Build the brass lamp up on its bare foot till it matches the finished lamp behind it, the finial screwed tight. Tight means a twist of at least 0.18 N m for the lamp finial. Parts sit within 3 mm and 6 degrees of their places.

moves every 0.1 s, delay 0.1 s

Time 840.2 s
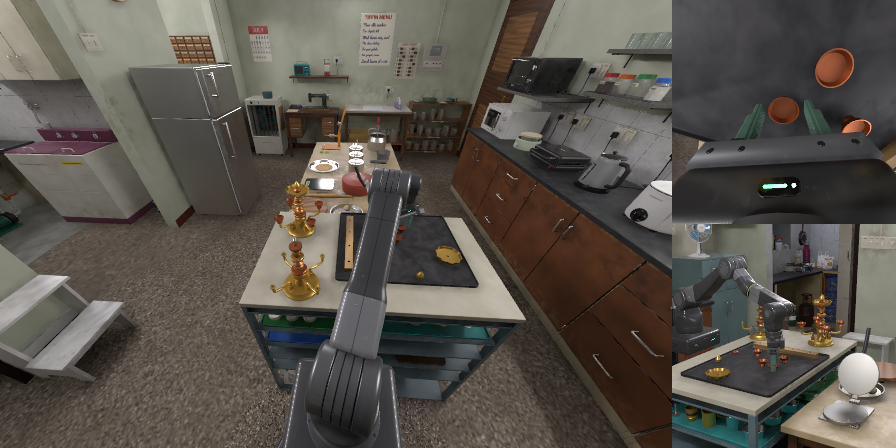C538 R577665453500600500410500456057e535571378

hold
R500499499500500500460
R500499499500500500490
R499499499500500500490
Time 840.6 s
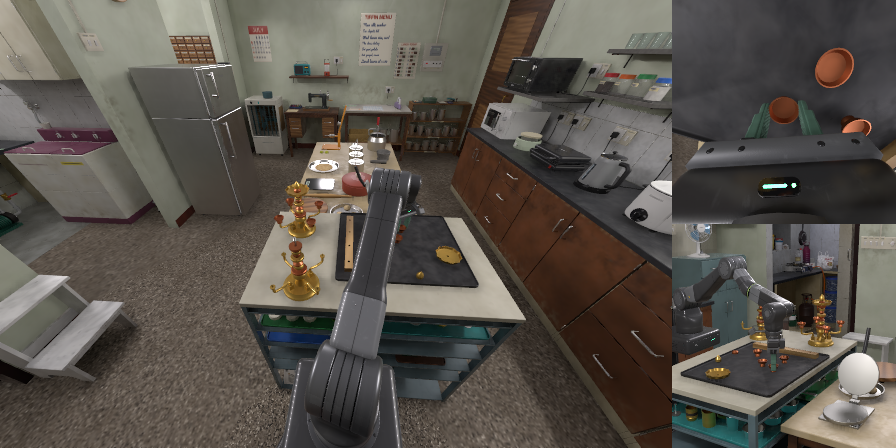C538 R577665453500600500410500456039e535571378

R499499499500500500490
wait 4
R499482499
R498464499
R493452497
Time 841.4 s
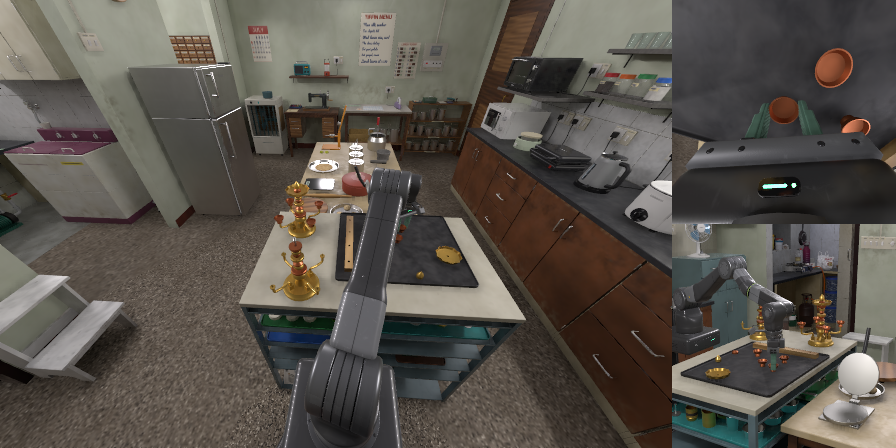C538 R577663453500600500410499456039e534570377

R485454492
R471465486
R458479481
R451488478
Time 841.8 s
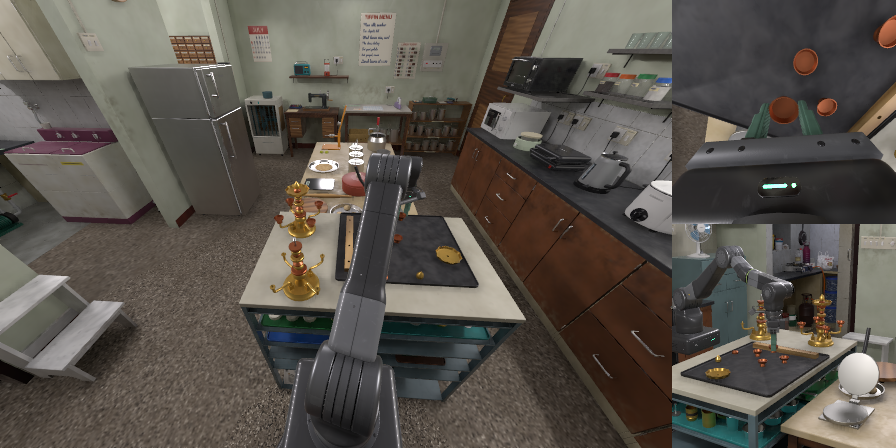C538 R570645450500600500410500457039e529557371

R450492477
R451494477500500500500
R451494477
R451494477
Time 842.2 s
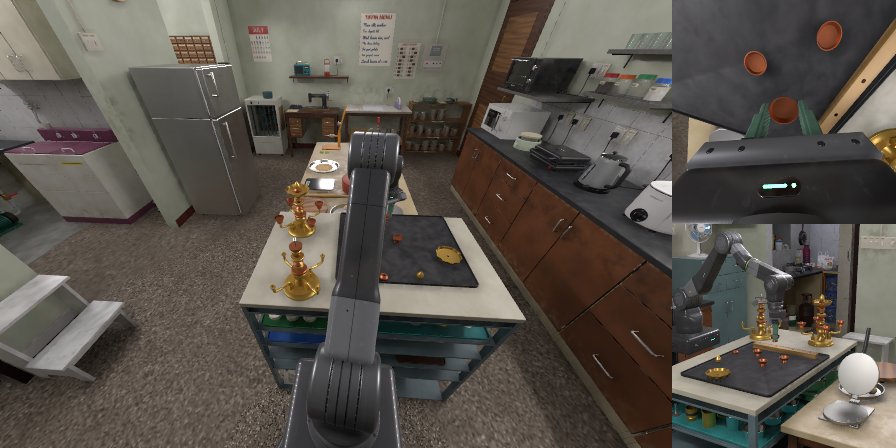C538 R549641441500600500410500456039e518543362

R451494477
R451495477
R451495477
R452494477
